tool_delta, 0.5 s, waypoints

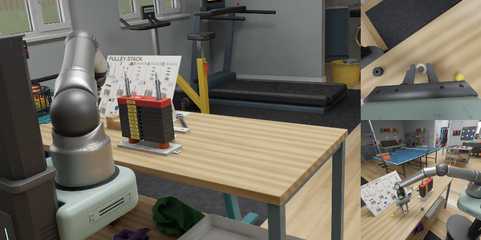R -437 447 1619, -43 88 -18, -39 0 92, 29. Base. Camera 1294, -3 28 96, 100 9 0

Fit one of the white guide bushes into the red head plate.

R511393330500500500471
